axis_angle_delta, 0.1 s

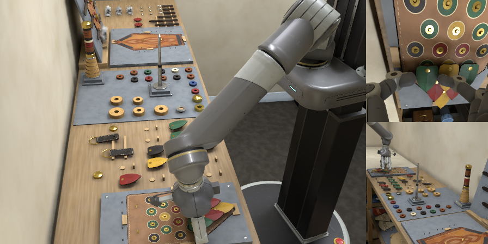R 567 320 31, -18 -9 -98, -21 -97 13, 39, tips 0 -32 158, 30 117 163, 0 30 160, -30 117 163. Base. Camera 864 953 861, -30 -75 -59, -93 36 2

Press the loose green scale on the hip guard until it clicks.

gripper: 4.0; thumb: 0.0 0.0 0.0; index: 0.0 0.6 -0.5; middle: 0.0 0.0 0.0; ring: 0.0 0.6 -0.5
base: 0.0 0.0 0.0
